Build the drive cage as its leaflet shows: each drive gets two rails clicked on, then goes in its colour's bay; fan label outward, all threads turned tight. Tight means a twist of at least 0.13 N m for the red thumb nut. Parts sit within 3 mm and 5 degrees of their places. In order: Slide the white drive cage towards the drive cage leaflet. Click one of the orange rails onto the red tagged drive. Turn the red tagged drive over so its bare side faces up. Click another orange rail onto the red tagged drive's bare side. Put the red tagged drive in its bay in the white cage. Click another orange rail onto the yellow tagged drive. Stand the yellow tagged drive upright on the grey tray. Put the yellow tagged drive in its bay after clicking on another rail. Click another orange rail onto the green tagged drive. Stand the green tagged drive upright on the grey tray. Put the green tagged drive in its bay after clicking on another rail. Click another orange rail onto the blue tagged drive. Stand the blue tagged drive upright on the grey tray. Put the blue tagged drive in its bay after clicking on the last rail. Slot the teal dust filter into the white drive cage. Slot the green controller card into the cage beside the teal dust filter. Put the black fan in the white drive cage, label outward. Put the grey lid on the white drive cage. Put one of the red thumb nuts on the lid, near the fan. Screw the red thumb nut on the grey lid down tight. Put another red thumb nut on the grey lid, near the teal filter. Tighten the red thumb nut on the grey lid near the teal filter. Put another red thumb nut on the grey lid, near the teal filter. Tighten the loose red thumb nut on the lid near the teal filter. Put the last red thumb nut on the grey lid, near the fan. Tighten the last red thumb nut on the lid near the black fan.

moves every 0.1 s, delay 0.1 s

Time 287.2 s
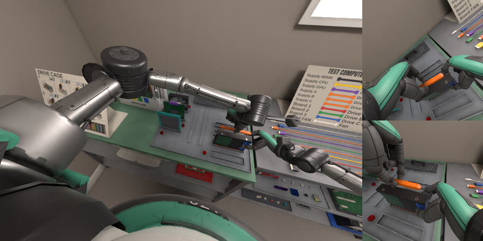C549 R575619322441579519529498596021t517529624i524564625m507564625r490543556l478542551e623552216 L560599326499600497470496405001t515465624i516443625m507455563r490457556l478458551e469533321 E517549

hold
L500500501
hold
hold
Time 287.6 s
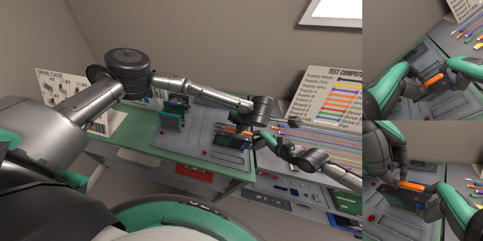C549 R575619322442579519529498596021t517529624i524564625m507564625r490543556l478542551e623552216 L561600326499600496470496405001t515465624i516443625m507455563r490457556l478458551e471533321 E517549

L498503495503499499500
L496505490507498498500
L496506489507498498500
L496506492506498499500
